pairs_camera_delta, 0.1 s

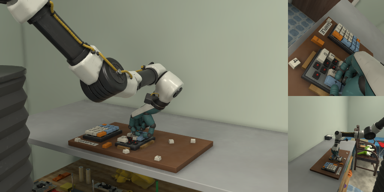R -8 147 1323, 0 98 22, -83 -12 55, 4, tips 18 32 107, 18 58 108, 7 43 72, -10 40 64, -21 40 57. Base. Camera 485, -1 -97 -22

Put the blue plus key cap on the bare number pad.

position x=+0 y=+2 z=+0 rotation rx=-0.1 ry=+0.0 rz=+0.0 grip=+1 thumb thumb_x=+0 thumb_y=-2 thumb_z=+0 index index_x=+0 index_y=+2 index_z=+0 middle middle_x=+0 middle_y=+0 middle_z=+1 ring ring_x=+0 ring_y=+0 ring_z=+0 little little_x=+0 little_y=+0 little_z=+0 | base forward=+0 left=+0 turn_left=+0.0
